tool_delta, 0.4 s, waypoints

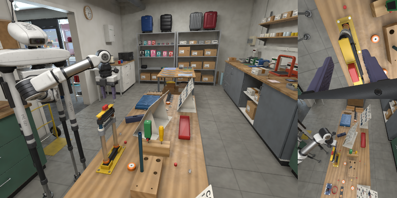R -234 291 833, 2 100 3, 96 -1 -29, 52. Base. Camera 685, -1 35 94, 100 3 0

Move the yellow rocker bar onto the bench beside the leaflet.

R442501536502496492500 B500500500
